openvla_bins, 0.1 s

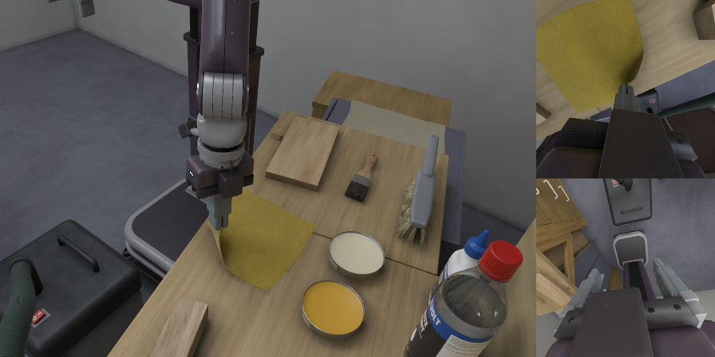R -387 -345 839, -9 76 65, -82 -43 39, 94. L -83 68 725, -9 82 57, -85 23 -47, 2. Camera 1453, 9 -76 -65

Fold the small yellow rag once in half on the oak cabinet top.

128 128 128 128 128 128 255 138 121 132 124 117 120 8
